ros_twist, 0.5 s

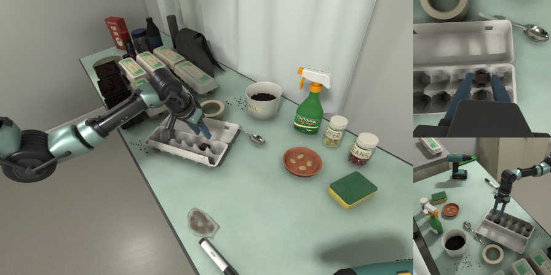R 362 325 89, 13 34 -93, 92 -40 -2, 32. Camera 542 -153 560, -24 68 -70, 97 20 -14

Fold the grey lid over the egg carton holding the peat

twist: {linear: {x: 0.021, y: 0.081, z: 0.012}, angular: {x: 0.13, y: 0.08, z: -1.03}}
gripper: {position: 0.022}
